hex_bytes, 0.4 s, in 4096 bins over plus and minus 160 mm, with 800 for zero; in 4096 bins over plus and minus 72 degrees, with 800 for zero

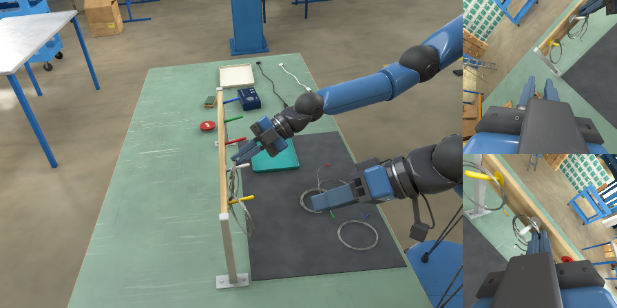R -38 557 730, -85 41 -33, -52 -71 48, 5. L 121 474 474, -85 50 18, 50 65 57, 22. Camera 1614, -6 59 80, 100 9 0

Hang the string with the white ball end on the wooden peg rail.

7E57F780A800800800C377FF7FF800800800800C39
